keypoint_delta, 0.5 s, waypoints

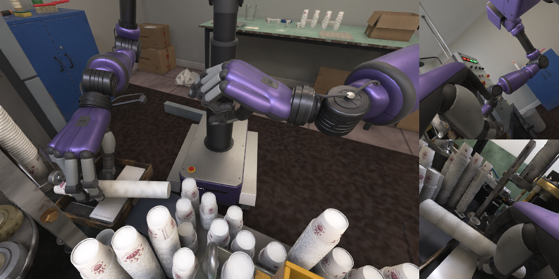R -330 499 347, 1 94 -34, -4 -34 -94, 47, tips 27 46 217, 42 119 219, 11 119 219, -17 70 113, -37 69 102. L -11 297 493, -71 64 29, 60 76 -24, 46, tips 27 -32 217, 26 -131 219, 11 -76 130, -17 -70 116, -37 -68 104. Camera 1154, 1 66 75, 100 -1 0

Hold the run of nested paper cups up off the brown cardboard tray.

R501501516499488451500485487t501507498i499496500m500496499r499501490l501502492 L500500500497497501503503499t500500501i500500500m500500500r500500500l501500500
